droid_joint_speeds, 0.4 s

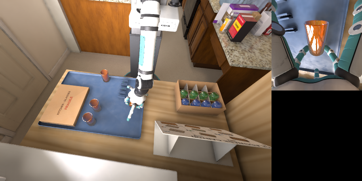R joints -5 60 91 -23 34 -4, 609 -9 836, -3 -22 -98, 88 46 -13, 158, tips 0 -118 127, 111 -36 129, 19 25 151, -69 95 129, -30 -10 151. Torso joints 806. Base. Camera 986 47 1552, -56 -6 -83, -14 99 2

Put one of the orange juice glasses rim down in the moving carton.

[0.00, 0.00, 0.00, 0.00, 0.00, 0.00, 0.00, 0.000, 0.000, 0.000, 0.000, 0.000, 0.000, -0.006, -0.001, 0.001, 0.000, 0.000, 0.000, 0.002, 0.002, 0.003, 0.000, 0.000, 0.000, 0.000]
